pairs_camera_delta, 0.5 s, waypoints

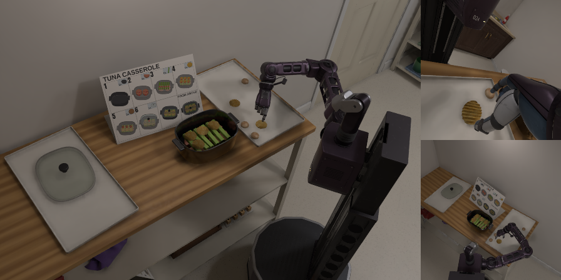R 241 -119 1907, -7 68 73, -17 71 -68, 42, tips 13 2 105, 13 77 106, 5 37 62, -8 34 55, -17 32 50. Base. Camera 1398, 6 -67 -74

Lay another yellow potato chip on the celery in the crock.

position x=-4 y=+42 z=+47 rotation rx=+0.4 ry=+0.0 rz=+0.0 thumb thumb_x=+0 thumb_y=-1 thumb_z=+0 index index_x=+0 index_y=+0 index_z=+0 middle middle_x=+0 middle_y=+0 middle_z=+0 ring ring_x=+0 ring_y=+0 ring_z=-1 little little_x=+0 little_y=+0 little_z=+0 | base forward=+0 left=+0 turn_left=+0.0
